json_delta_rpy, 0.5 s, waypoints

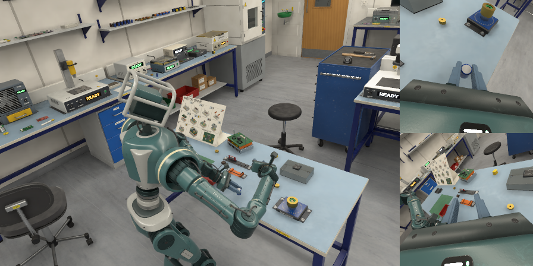R 495 -197 1013, 48 82 -31, 76 -56 -32, 36. L 408 -129 831, 54 -61 -57, -75 -67 0, 23. Base. Camera -304 -1067 1883, 42 76 -50, 83 -54 -12

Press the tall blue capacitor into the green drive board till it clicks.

{"right": {"position": {"x": 0.0, "y": 0.1, "z": 0.0}, "rotation": {"roll": 0.0, "pitch": 0.0, "yaw": 0.1}}, "left": {"position": {"x": 113.0, "y": 155.1, "z": 34.3}, "rotation": {"roll": 0.4, "pitch": 0.0, "yaw": 27.8}, "grip": 0.00}, "base": {"forward": 0.0, "left": -0.2, "turn_left": 0.0}}
